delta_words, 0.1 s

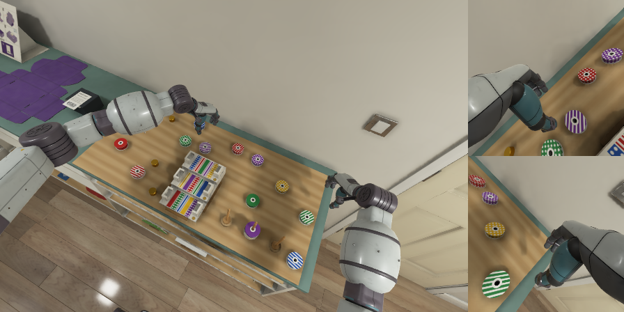R 498 821 398, 0 100 0, 11 0 99, 73, tips 22 11 154, 30 104 154, 5 105 155. L -47 823 732, 0 100 0, -68 0 -73, 74, tips 22 -11 153, 30 -105 155, 6 -105 154. Base. Camera 944, 9 82 57, 99 -10 0

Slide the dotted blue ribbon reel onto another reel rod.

R down 1 tipaway 0 open 1t500500500i500500500m500500500 L left 23 down 21 away 52 ccw 3 open 1t500499500i500500500m500500500 B500500500
